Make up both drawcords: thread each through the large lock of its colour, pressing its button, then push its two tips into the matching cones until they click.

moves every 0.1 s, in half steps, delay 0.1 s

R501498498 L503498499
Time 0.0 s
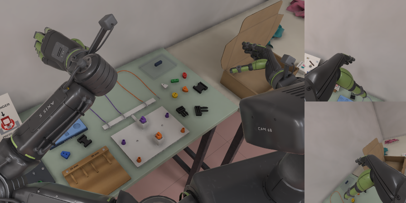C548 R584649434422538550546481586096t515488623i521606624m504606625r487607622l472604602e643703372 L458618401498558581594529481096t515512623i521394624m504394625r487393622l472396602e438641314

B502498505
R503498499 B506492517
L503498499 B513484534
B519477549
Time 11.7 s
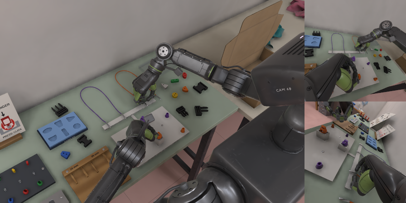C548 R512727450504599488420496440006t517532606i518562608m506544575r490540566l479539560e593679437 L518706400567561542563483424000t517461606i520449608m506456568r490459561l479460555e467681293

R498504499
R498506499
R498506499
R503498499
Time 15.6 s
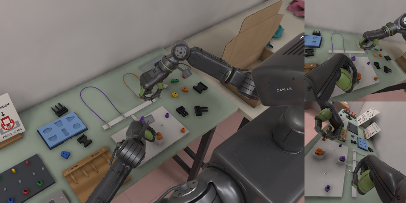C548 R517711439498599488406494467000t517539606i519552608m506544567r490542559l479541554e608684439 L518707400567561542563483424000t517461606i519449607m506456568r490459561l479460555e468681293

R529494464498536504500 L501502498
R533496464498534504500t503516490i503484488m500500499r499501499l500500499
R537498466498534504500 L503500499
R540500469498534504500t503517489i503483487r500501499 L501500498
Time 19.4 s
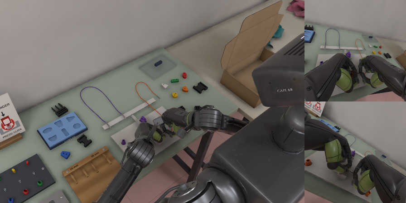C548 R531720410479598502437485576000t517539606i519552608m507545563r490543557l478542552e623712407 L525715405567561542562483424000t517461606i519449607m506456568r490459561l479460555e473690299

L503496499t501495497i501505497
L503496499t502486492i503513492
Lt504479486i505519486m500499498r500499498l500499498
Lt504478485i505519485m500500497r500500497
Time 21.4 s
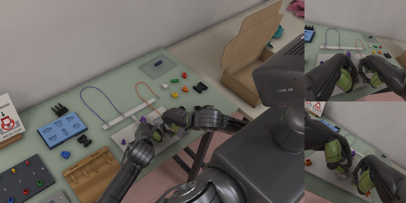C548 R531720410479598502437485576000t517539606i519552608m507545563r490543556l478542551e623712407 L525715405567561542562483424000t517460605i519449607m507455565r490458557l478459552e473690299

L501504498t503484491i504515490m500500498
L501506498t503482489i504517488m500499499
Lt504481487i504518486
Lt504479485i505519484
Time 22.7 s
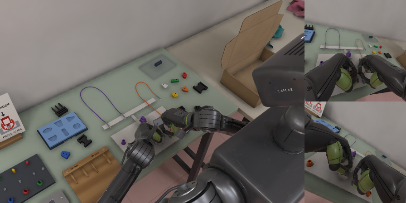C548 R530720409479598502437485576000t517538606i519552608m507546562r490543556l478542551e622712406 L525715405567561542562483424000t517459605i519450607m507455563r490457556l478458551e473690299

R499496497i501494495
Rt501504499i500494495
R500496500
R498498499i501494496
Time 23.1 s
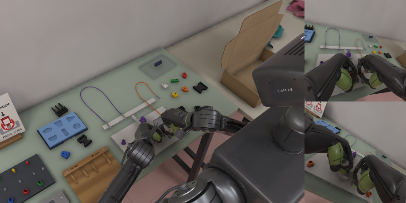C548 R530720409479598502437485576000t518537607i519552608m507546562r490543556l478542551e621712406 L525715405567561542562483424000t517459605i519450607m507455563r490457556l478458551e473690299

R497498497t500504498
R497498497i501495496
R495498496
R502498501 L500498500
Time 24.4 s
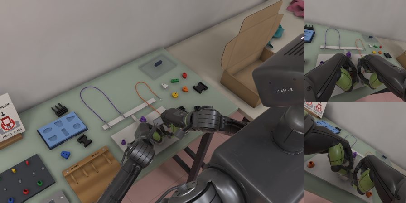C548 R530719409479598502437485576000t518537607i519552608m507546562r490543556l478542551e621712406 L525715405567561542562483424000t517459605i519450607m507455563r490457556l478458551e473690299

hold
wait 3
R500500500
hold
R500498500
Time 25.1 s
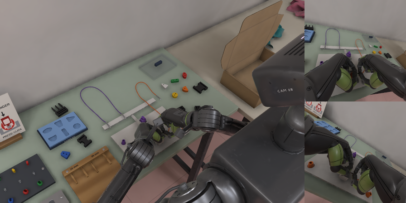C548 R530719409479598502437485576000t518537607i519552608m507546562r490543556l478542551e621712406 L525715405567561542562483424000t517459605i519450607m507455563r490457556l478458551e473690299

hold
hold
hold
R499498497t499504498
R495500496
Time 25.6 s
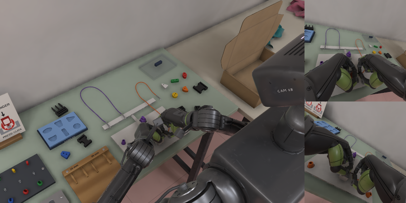C548 R529719409479598502437485576000t518537607i519552608m507546562r490543556l478542551e620712406 L525715405567561542562483424000t517459605i519450607m507455563r490457556l478458551e473690299

R493500495
R494500493
R502498501 L500498500
hold
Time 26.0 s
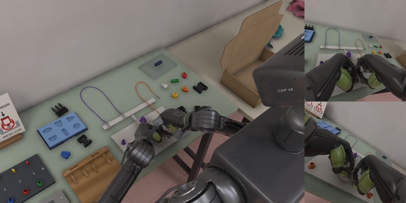C548 R529719408479598502437485577000t516538606i519552608m507546562r490543556l478542551e619713405 L525715405567561542562483424000t517459605i519450607m507455563r490457556l478458551e473690299

hold
hold
hold
hold
R503496499 L503504499
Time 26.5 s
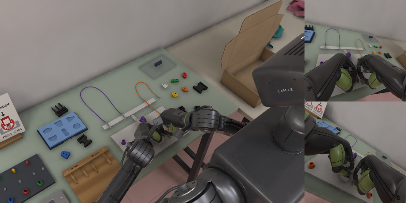C548 R529719409479598502437485576000t516537606i519552607m507546562r490543556l478542551e620713406 L525715405567561542562483424000t517459605i519450607m507455563r490457556l478458551e473690299

hold
R502496501 L501504498
hold
hold
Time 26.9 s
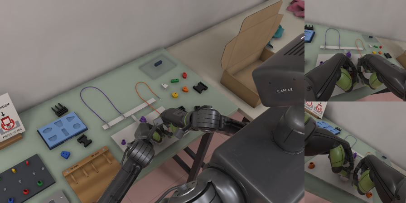C548 R529719409479598502437485576000t516537606i519552607m507546562r490543556l478542551e620713406 L525715405567561542562483424000t517459605i519450607m507455563r490457556l478458551e473690299

hold
hold
R499498497
R497500497
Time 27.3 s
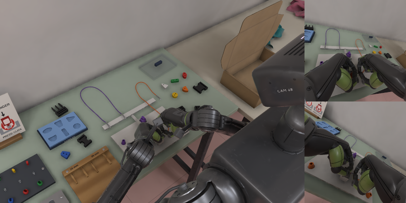C548 R529719409479598502437485576000t516537606i519552607m507546562r490543556l478542551e620713406 L525715405567561542562483424000t517459605i519450607m507455563r490457556l478458551e473690299

R495500496
R495500496t502504498i501496497
R497500497
R502498501 L500498500
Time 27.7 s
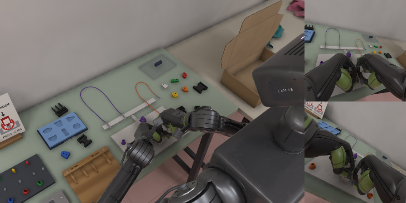C548 R528719408479598502437485577000t517537606i519552607m507546562r490543556l478542551e618713405 L525715405567561542562483424000t517459605i519450607m507455563r490457556l478458551e473690299

hold
R500498500
R501498498 L503500499
hold
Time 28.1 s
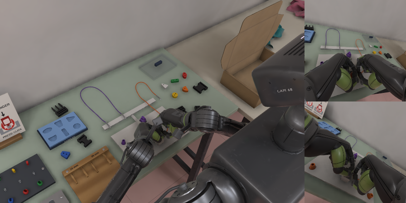C548 R528719408479598502437485576000t517538606i519552607m507546562r490543556l478542551e619713405 L525715405567561542562483424000t517458605i519450607m507455563r490457556l478458551e473690299

hold
hold
hold
hold
Rt501503499i501497498
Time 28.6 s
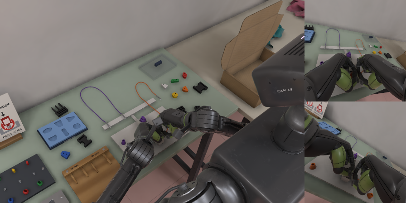C548 R528719408479598502437485576000t517538606i519552607m507546562r490543556l478542551e619713405 L525715405567561542562483424000t517459605i519450607m507455563r490457556l478458551e473690299

Rt500501500i500499500 L503502499
R506498502497500501500t500499500i500501500
R510502507495498502500t500496500i499504500
R515506511492498503500t500494501i499507499m500500501
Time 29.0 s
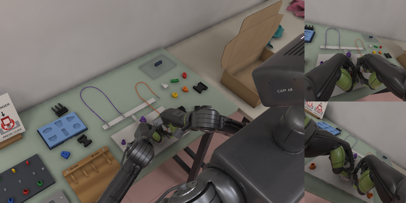C548 R529719408478598500437486576000t517536606i519554608m507546562r490543556l478542551e620713405 L525715405567561542562483424000t517459605i519450607m507455563r490457556l478458551e473690299

R514508513492498503500t500495500i499508500m500499505r500499502l500499501 L502502501
R509508508t500498500m500498507r500498506l501498505
R506512502497500501500m500498507r500499505l501498504
R504510502m500500506r500497504l501499506
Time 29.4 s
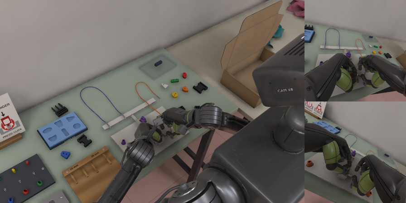C548 R531721410477597496437488576006t517532606i518561608m507544568r490541560l478540554e624712406 L525715405567561542562483424000t517459605i519450607m507455563r490457556l478458551e473690299

R502506501m500500504r500498504
Rm500500503l500500504
hold
Rr500501501
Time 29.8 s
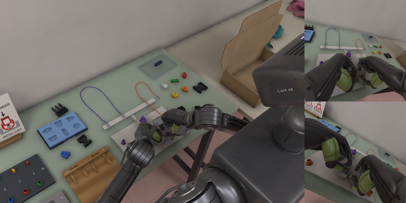C548 R531722410477597496437488577005t517532606i518562608m507543574r490539564l478539559e626712406 L525715405567561542562483424000t517459605i519450607m507455563r490457556l478458551e473690299

Rr500501501
Rt500505500i500495500r500501501
hold
Ri500495500
Ri500495500
Ri500495500
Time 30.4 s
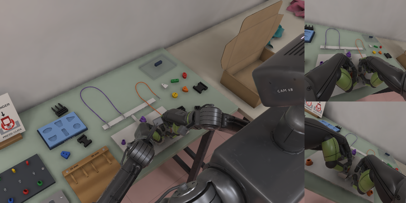C548 R531722410477597496437488577000t517537606i518557608m507543574r490540566l478540560e626712406 L525715405567561542562483424000t517459605i519450607m507455563r490457556l478458551e473690299

Rt500501500i501495500
Rt500502500
Rt500504500
Rt500504500
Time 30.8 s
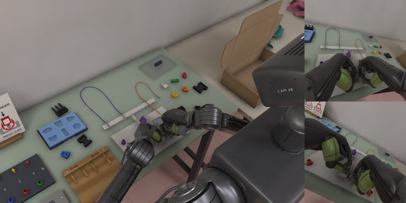C548 R531722410477597496437488577000t517538606i519551608m507543574r490540566l478540560e626712406 L525715405567561542562483424000t517459605i519450607m507455563r490457556l478458551e473690299

Rt500504500
Rt500502499i500497498m500500499r500500499l501500499
R502496501504500500500t501502498m500500497r500500497l501500498
R502494501508502497500l500500497
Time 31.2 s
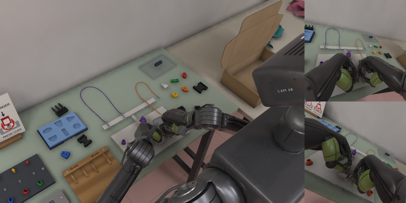C548 R531722410477597496437488577000t517540607i519552609m507543574r490540565l479540560e626712406 L525715405567561542562483424000t517459605i519450607m507455563r490457556l478458551e473690299

R502490501512502492500m500500497r500500497
R501488498512502492500m500500497r500501498l500500498
R497492497509502495500
R492496492503500497500r500501499l500501499
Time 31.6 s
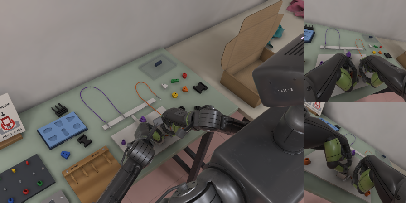C548 R531720410481598504437484576000t517540606i519551608m507544569r490541562l479540556e622713406 L525715405567561542562483424000t517459605i519450607m507455563r490457556l478458551e473690299

R492498492
R492498492t500501499
R492498492
R494498493
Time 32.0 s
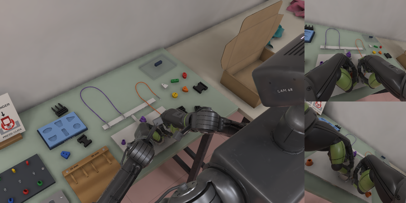C548 R530720409482598505437484576000t517540606i519551608m507544569r490541561l478541555e619713405 L525715405567561542562483424000t517459605i519450607m507455563r490457556l478458551e473690299

R495498496l501500499
R497498497i501499499
R497498497
R497498497
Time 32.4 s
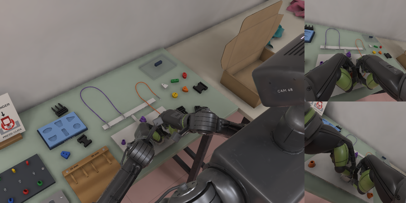C548 R528720408482598505437484576000t517539606i519551608m507544569r490541561l479541555e618713404 L525715405567561542562483424000t517459605i519450607m507455563r490457556l478458551e473690299

R499498497i500498499
R499498497
hold
hold
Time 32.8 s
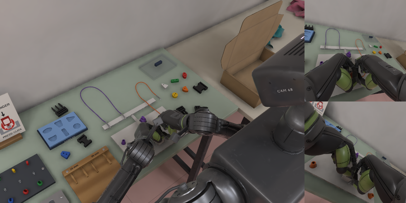C548 R528720407482598505437484576000t517539606i520551608m507544569r490541561l479541555e617713404 L525715405567561542562483424000t517459605i519450607m507455563r490457556l478458551e473690299

hold
R504500502t500501499i500499499l500500501 L501496498
R507500505t500498500i499504500m500500502r499500502l500500502 L501492498
R510496507t500494501i499509500m499500505r500499504l500499504 L500490500
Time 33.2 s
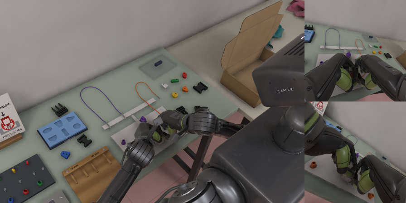C548 R528720408482598505437484576000t517539606i519551608m507544569r490541561l479540555e617713404 L525715405567561542562483424000t517458605i519450607m507455563r490457556l478458551e473690299

R514490508t500493500i498510500m500500502r500499505l500498503 L502486501t504481486i505518485r500499499
R527482518494500493500t500495500m500500502r500499503l500499503 L502484501t504480486i505519485
R538474527487500485500m500500502e498486530 L498484495t504479485i505520484
R531476524488500488500 L475484476
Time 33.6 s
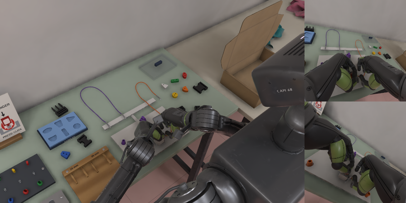C548 R531718410484599504437487576005t517533606i518561608m507543572r490540566l479539559e619713406 L525713405567561542563483424000t517458605i519450607m507455563r490457556l478458551e473689299

R520484515492500492500 L454484460
R511492505 L464488467t504480486i505518485
Lt504481486
Lt503484489i504515488m500499498r499499498l500499499
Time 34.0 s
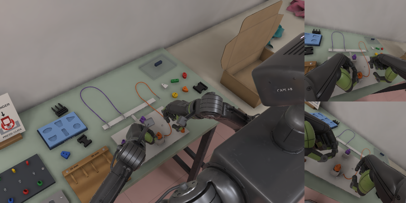C548 R536715414491600497436496577006t517532606i518562608m506543574r490540566l478539560e618711410 L518710399567561542563483424000t517458606i519450608m507455563r490457556l478458551e469682291

Lt502489492i503511491m500499497l500499498
Lt502493494i502507494r500499498
Lt501498497i501503497m500499498r500499498l500499498
Lt501502500i501499500m500500499r500499499l500500499
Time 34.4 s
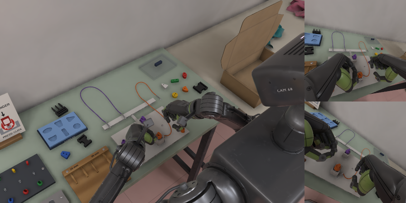C548 R536715414491600497436496577006t517532606i518562608m506543574r490540566l478539560e618711410 L518710399567561542563483424000t517459605i519450607m507454560r490456554l478457549e469682291

L500500500i501498500m500501503r500501502l501501502
Lt500501500m500502505r500502504l501502504
Lt501496498i501503498m500502506r500502505l501502505
L503498499t502488492i502512492m500501504r500501504
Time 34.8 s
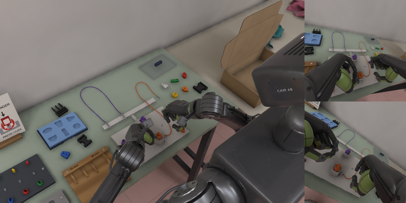C548 R536715414491600497436496577006t517532606i518562608m506543574r490540566l478539560e618711410 L518710399567561542563483424000t517461605i520447607m507455563r490458557l478458551e469682291

Lt503481486i503518486m500500501r500500501l501500501
R501520494502500496500 Lt502486490i503513490m500500497r500499497l500499498
R496560483505500493500 Lt502491494i503509494r500499497
R496566483507500494500 Lt501496497i502504497m500500497l500499498
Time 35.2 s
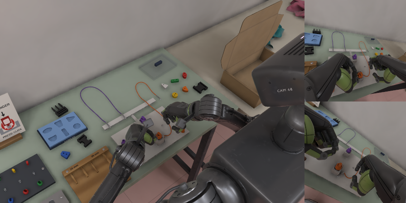C548 R536719413492600498436497577006t517532606i518562608m506543574r490540566l478539560e619711409 L518710399567561542563483424000t517459604i519449606m507456564r490458557l478458552e469682291

R500534491 Lt501500500i501500500m500499497r500499498l500499498
R502506496501500498500 Lt500503501i500498501m500499499
Li499498501m500500502r500500501l501501501
Lm500501504r500501503l501502503
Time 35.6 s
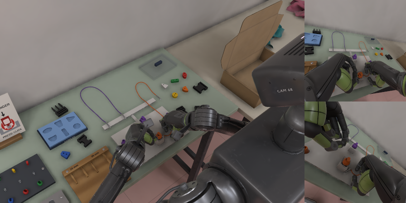C548 R536726411495600501436497577006t517532606i518562608m506543574r490540566l478539560e621712406 L518710399567561542563483424000t517461605i520447607m507455562r490457555l478458550e469682291

R502500501 Lt501491495i501509495m500501505r500502504l501502504
R502502501 Lt503482489i503516488m500500503r500501502l500501502
R501506503 Lt504480486i505517486m500499500r499500499l500499500
R501506503 Lt503484490i504513490m500500497r499499497l500499498
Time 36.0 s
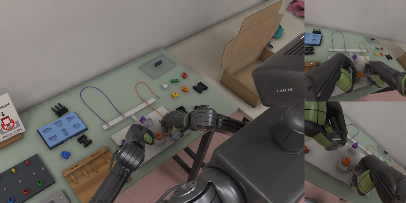C548 R535726411495600501436497577006t517532606i518562608m506543574r490540566l478539560e621712406 L518710399567561542563483424000t517459604i520449606m507456566r490458559l478460553e469682291

R502506501 Lt502489493i503510493m500500497
R502498501 Lt501494496i502506496m500500497r500499498l500499498
Rt501502500i501497499l500500499 Lt501499499i502501499m500499497r500499498l500499498
Rt501505499i501495498m500500497r500500497l501500497 Lt501503501i501498501r500499498
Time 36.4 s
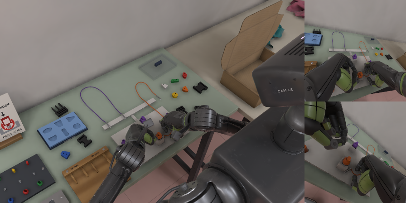C548 R535727411495600501436497577005t517533606i518562607m506543574r490540566l478539560e621712406 L518710399567561542563483424000t517459604i520449606m507455562r490457556l478458550e469682291

Rt501507497i501494497 Lt500503501i500498501m500500501r500500501l501500501
Ri501495498m500500497r500500497l501501497 Lm500501504r500501503l501501503
Rm500500497r500500497l501500497 Lt500499500m500501505r500501504
R503498499t499497503i499500503m500500504r500500503l500500503 Lt500496498i500504498m500501504r500501503l501501503
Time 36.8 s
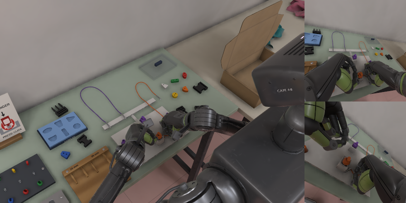C548 R535727411495600501436497577000t518539603i519556605m506543570r490540562l479540556e621712406 L518710399567561542563483424000t517462605i520447607m507456564r490458557l478458552e469682291

Rt499499503i499499503 Lt502487493i502512492
R503500499t500501502i500498502 Lt503480487i504518486m499500500l500501500
Rt500504501i501496500l500500501 Lt503483489i504515488m500500497r500499497l500500498
Rt500504501i501495500 Lt502488492i503512492
